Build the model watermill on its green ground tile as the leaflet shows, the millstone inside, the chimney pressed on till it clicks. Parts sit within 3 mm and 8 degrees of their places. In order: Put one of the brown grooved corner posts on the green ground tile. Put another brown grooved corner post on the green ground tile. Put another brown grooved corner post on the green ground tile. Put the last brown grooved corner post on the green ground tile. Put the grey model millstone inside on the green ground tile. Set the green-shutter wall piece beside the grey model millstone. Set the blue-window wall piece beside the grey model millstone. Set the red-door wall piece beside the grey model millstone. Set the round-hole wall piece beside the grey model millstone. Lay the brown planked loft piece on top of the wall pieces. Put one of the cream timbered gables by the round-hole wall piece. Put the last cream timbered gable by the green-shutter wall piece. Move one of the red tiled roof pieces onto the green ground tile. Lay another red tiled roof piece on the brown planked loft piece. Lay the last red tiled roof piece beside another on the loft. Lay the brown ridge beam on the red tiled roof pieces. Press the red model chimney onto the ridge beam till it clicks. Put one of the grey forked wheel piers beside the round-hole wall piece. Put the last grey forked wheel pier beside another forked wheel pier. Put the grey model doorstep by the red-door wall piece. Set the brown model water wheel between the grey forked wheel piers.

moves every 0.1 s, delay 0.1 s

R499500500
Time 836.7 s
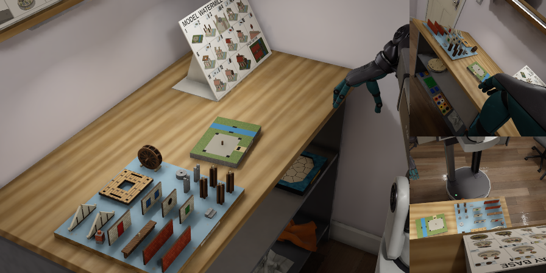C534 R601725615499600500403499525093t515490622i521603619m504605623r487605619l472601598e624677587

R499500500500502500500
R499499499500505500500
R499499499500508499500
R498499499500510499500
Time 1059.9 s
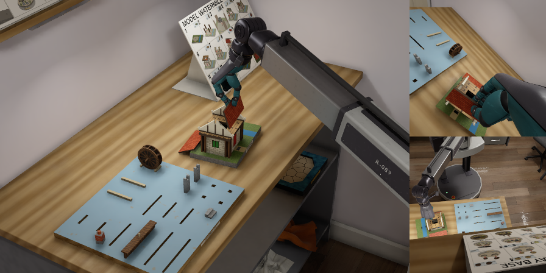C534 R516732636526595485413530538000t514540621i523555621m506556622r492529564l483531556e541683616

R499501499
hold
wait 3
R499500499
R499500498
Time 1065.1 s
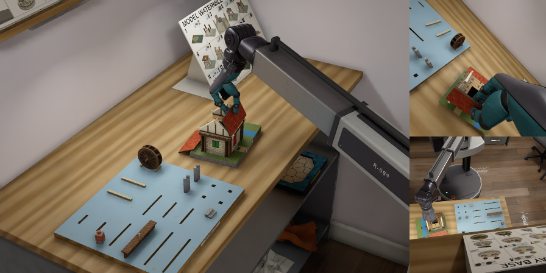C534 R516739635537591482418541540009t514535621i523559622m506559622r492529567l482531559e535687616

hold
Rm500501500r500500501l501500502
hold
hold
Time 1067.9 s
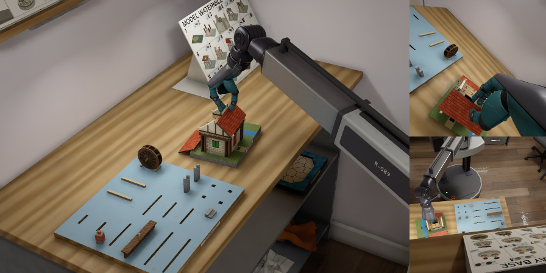C534 R513735637520597489412523542016t515532622i524563623m507563623r492531578l482532570e541686613

R499492500
hold
hold
hold
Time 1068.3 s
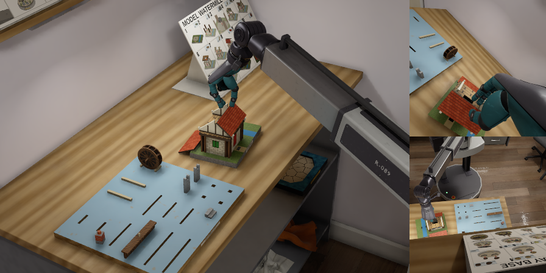C534 R512733637520597489412523542016t515532622i524563623m507563623r492531578l482533570e541684613

B503498500
B512493500
B525485500
B537477500
B545473499
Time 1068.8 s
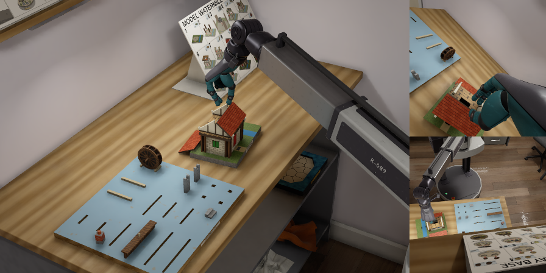C534 R509732640520597490412522542016t515532622i524563623m507563623r492531578l482533570e536684618

B549470499
B550470499
B544474500
R501498499 B537478500
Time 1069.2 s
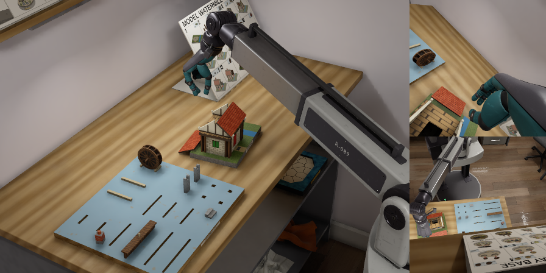C534 R494733656520597489412523542016t515532622i524563623m507563623r492531578l482533570e521684634

B524485500
B511493500
hold
hold
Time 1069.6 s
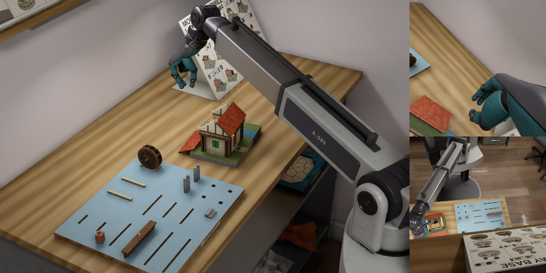C534 R483733667521597489412523542016t515532622i524563623m507563623r492531578l482533570e512683643

hold
hold
R499507495499500497500t501502499i500501500
R500515489498500494500t501507498i500499500m500498499r500500499l501500499
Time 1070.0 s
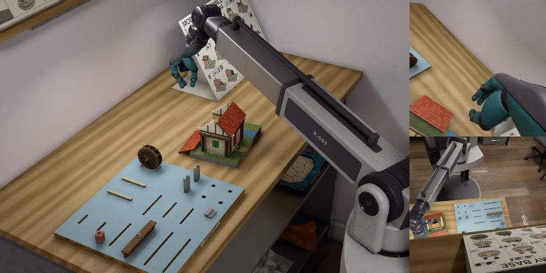C534 R483733667520597489412523542016t515532622i524563623m507563623r492531578l482533570e512684643

R500527483496499490500t500501500i500500501m500499500r499500500l500500501
R501537478494499487500t500502500
R501544474493499485500t500497501i500499500l500500501
R501546472493499484500i500499500
